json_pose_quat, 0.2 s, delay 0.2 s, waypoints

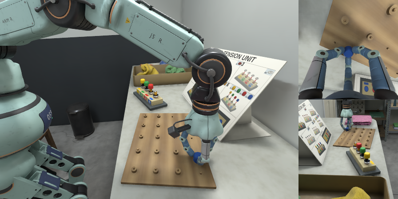R 484 -462 792, 0 0 -100, 51 86 1, 22, tips 0 -19 147, 17 10 146, -16 9 147. Camera 237 -686 1118, 37 83 -43, 90 -43 -5
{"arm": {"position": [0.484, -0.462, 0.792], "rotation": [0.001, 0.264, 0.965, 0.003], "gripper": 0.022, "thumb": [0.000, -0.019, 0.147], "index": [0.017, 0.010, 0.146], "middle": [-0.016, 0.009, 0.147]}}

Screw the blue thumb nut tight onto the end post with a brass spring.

{"arm": {"position": [0.484, -0.460, 0.805], "gripper": 0.007, "thumb": [0.000, -0.010, 0.143], "index": [0.006, 0.004, 0.141], "middle": [-0.004, 0.001, 0.141]}}
